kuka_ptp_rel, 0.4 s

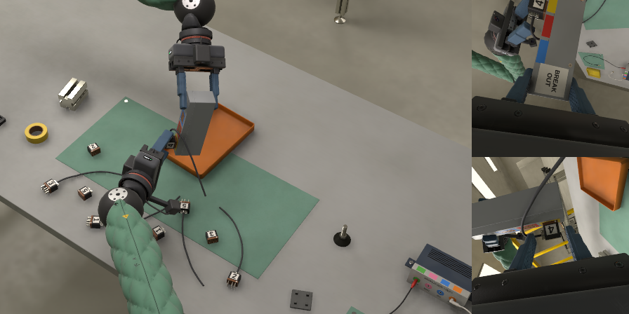R joints 90 19 -102 123 -8 -39 17, 611 288 215, 43 89 -13, -22 -4 -98, 50. L joints -42 113 41 110 160 -58 -63, 687 315 310, -2 -84 -55, 96 13 -23, 56. Torso joints 648. Camera 624 -782 1411, 9 65 -76, 99 -10 3

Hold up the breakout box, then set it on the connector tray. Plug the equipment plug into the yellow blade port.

R: PTP_REL {A1 1.05, A2 6.39, A3 -0.81, A4 7.04, A5 -0.62, A6 -0.57, A7 0.02}
L: PTP_REL {A1 0.19, A2 -0.15, A3 -0.07, A4 0.19, A5 -0.14, A6 0.01, A7 0.17}
L: GRIP(45.6)
SET_torso({t1 -0.8})
